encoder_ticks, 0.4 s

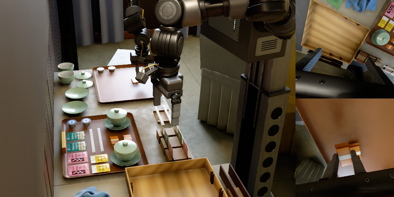R joints 82 59 -124 126 -66 -28 77, 312 -410 63, -3 -14 -99, 98 -22 0, 30. L joints 124 38 -131 88 -73 27 134, 564 386 345, 0 0 -100, 0 -100 0, 110. Torso joints 806. Base. Camera 1005 1289 949, -34 -80 -49, -92 39 0
2984,2720,634,3482,1299,1728,2924,30,3460,2482,562,3049,1218,2353,3577,110,806,0,0,2048

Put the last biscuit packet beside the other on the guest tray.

2883,2776,659,3448,1367,1667,2805,28,3460,2481,561,3047,1217,2354,3575,110,805,0,0,2048
